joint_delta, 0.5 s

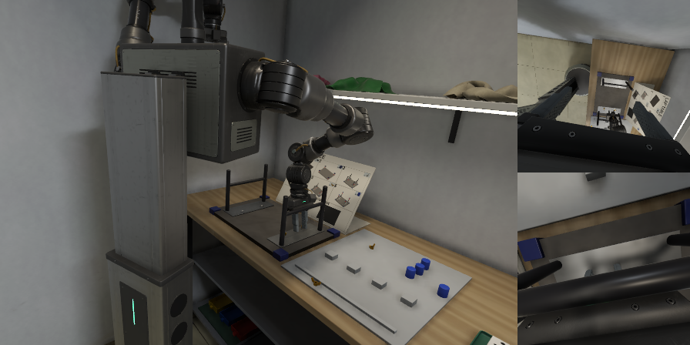R joints 75 20 -120 97 -67 -17 99, 418 -218 44, -5 -16 -99, -94 35 -1, 37. L joints 159 21 -135 97 -77 60 30, 450 259 644, 0 0 -100, 90 -44 0, 110. Torso joints 877. Base. Camera -601 -594 573, 83 47 -29, 51 -86 6

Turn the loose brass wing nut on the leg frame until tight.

R507451503413506548466499 L499498502500501500503500 B500500500
